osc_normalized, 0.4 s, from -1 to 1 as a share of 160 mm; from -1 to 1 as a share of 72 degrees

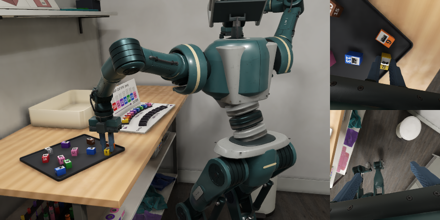R 416 -296 1136, 0 0 -100, 0 -100 0, 110. L 156 497 849, 0 -1 -100, -65 -76 0, 19. Base. Camera -886 775 1314, 85 -43 -29, -46 -89 -4

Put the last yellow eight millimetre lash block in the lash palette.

[0.000, 0.000, 0.000, 0.000, 0.000, 0.000, -1.00, 0.001, 0.001, 0.097, 0.000, 0.000, 0.000, 0.72, 0.000, 0.000, 0.000]
